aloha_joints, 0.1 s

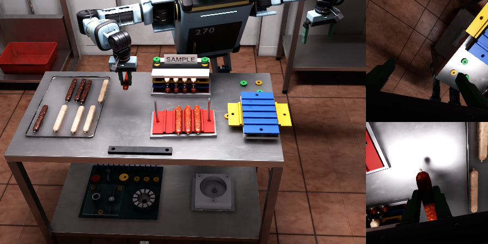R joints 106 90 -71 118 -85 100 43, 364 -469 151, -1 0 -100, -25 -97 0, 23. L joints 140 60 -88 102 108 -110 50, 452 342 292, 1 0 -100, 7 -100 0, 110. Torso joints 426. Base. Camera 1788 -500 1228, -71 14 -69, 22 98 -3
[2.438, 1.047, -1.531, 1.778, 1.883, -1.926, 0.864, 1.00, 1.851, 1.578, -1.235, 2.063, -1.478, 1.745, 0.749, 0.21, 0.426, 0.000, 0.000, 0.000]

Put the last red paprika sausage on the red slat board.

[2.439, 1.048, -1.531, 1.779, 1.883, -1.926, 0.864, 1.00, 1.900, 1.391, -1.229, 2.053, -1.467, 1.803, 0.912, 0.19, 0.426, 0.000, 0.000, 0.000]
